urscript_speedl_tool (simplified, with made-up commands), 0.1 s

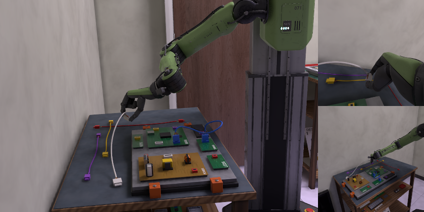R -134 376 1227, -44 90 2, -81 -40 44, 9, tips 15 31 124, 15 65 125, 7 45 63, -11 43 56. Base. Camera 1271, -1 27 96, 100 5 0

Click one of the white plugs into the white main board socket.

speedl(in_tool([0.086, -0.176, -0.062, 0.64, 1.25, 0.22]), a=5)
rq_move(255)
set_thumb([0.000, 0.000, 0.000])
set_index([0.000, 0.000, 0.000])
set_middle([0.000, 0.000, 0.000])
set_ring([0.000, 0.000, 0.000])
set_base([0.000, 0.000, 0.00])
